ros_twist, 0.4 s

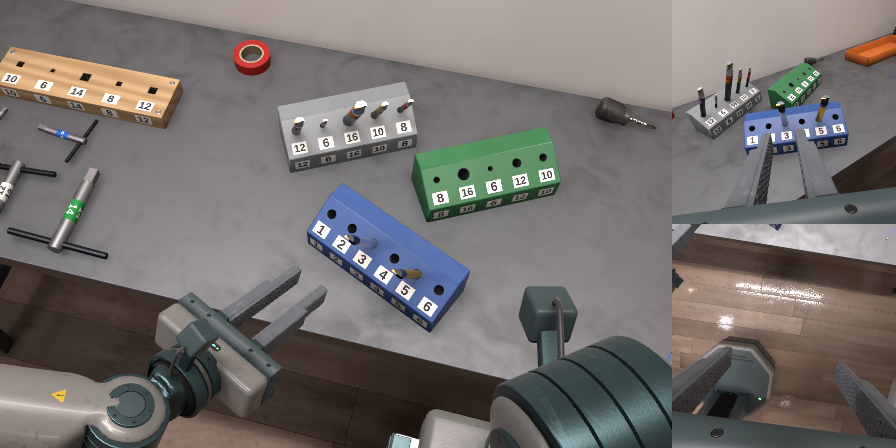R 532 -284 320, 0 0 -100, 0 -100 0, 128. L 749 -72 144, 82 -39 -42, -43 -90 1, 28. Camera 448 -198 870, 47 13 -87, 25 -97 -1

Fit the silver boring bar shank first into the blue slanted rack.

finished: true
